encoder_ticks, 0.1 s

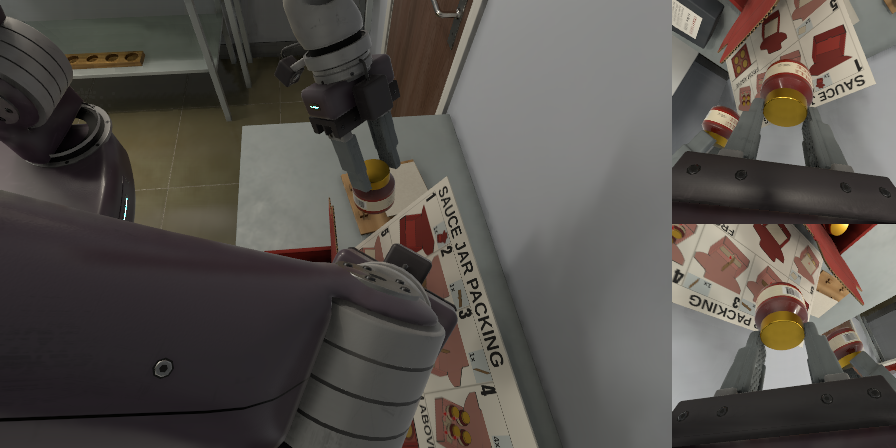R joints 2 16 9 103 39 40 -82, 507 -116 385, 30 39 -87, -79 62 1, 43. L joints -9 5 33 86 34 39 -67, 508 43 382, 30 -39 -87, 79 61 0, 43. Torso joints 835. Base. Camera 430 -227 734, 5 48 -87, 100 -10 1
2073,2228,2154,3221,2491,2505,1117,43,1950,2106,2423,3027,2431,2487,1282,43,835,0,0,2048

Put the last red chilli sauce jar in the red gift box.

2073,2233,2153,3216,2490,2507,1119,33,1950,2111,2421,3022,2430,2489,1283,33,835,-54,0,2047
